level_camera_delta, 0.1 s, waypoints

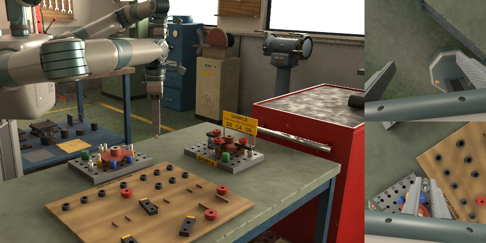R -83 398 1155, 1 100 0, 3 0 -100, 17. L -97 267 1651, 0 100 0, -2 0 -100, 128. Base. Camera 540, 0 31 95, 100 -1 0

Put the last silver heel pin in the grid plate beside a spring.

R437526557500494501492 L500500500500500500500 B499500500
